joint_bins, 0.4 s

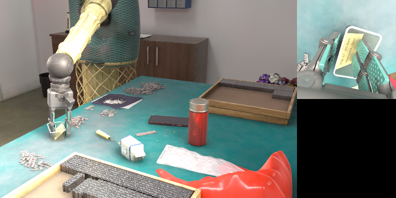R joints 107 26 -48 57 -139 58 -40, 715 -873 24, -3 -8 -100, -39 -92 9, 35. Torso joints 555. Camera 1656 -1423 495, -64 69 -32, 73 68 0

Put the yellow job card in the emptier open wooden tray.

129 129 129 127 128 130 128 49 128
